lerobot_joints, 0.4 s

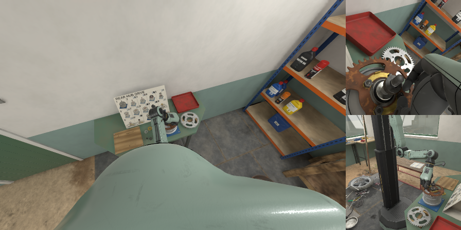R joints 2 7 96 -31 -95 74, 546 -112 144, -1 9 -100, 16 -98 -9, 5, tips 22 38 129, 24 73 131, 8 52 84, -13 49 75. Torso joints 826. Base. Head -14 58. Camera 97 -16 993, 52 -13 -84, -24 -97 0
{"j1.pos": 1.9, "j2.pos": 7.2, "j3.pos": 96.1, "j4.pos": -31.4, "j5.pos": -95.4, "j6.pos": 73.9, "grip.pos": 4, "thumb_x.pos": 22.3, "thumb_y.pos": 38.4, "thumb_z.pos": 128.9, "index_x.pos": 23.8, "index_y.pos": 72.9, "index_z.pos": 130.6, "middle_x.pos": 8.4, "middle_y.pos": 52.3, "middle_z.pos": 83.6, "ring_x.pos": -13.4, "ring_y.pos": 49.0, "ring_z.pos": 75.2, "t1.pos": 826.4, "forward.pos": 0.0, "left.pos": 0.0, "turn_left.pos": 0.0, "pan.pos": -13.9, "tilt.pos": 57.7}

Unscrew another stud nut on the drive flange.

{"j1.pos": 0.9, "j2.pos": 14.6, "j3.pos": 85.7, "j4.pos": -31.7, "j5.pos": -108.8, "j6.pos": 100.8, "grip.pos": 4, "thumb_x.pos": 22.4, "thumb_y.pos": 38.6, "thumb_z.pos": 128.4, "index_x.pos": 23.5, "index_y.pos": 73.3, "index_z.pos": 130.5, "middle_x.pos": 7.7, "middle_y.pos": 52.1, "middle_z.pos": 89.4, "ring_x.pos": -13.3, "ring_y.pos": 48.3, "ring_z.pos": 79.5, "t1.pos": 826.4, "forward.pos": 0.0, "left.pos": 0.0, "turn_left.pos": 0.0, "pan.pos": -13.9, "tilt.pos": 57.7}
